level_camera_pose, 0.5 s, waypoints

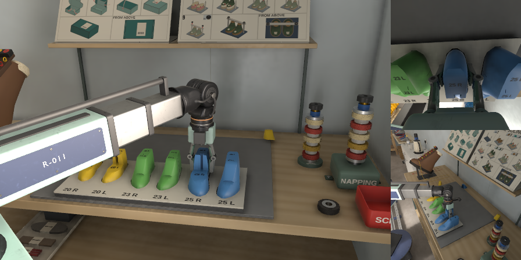R 9 481 922, -1 100 1, 98 1 -19, 44. Base. Camera 532, -1 37 93, 100 2 0
R502620481499600501598501481044 B500500500

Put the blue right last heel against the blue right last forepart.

R502622481499600501598501481032
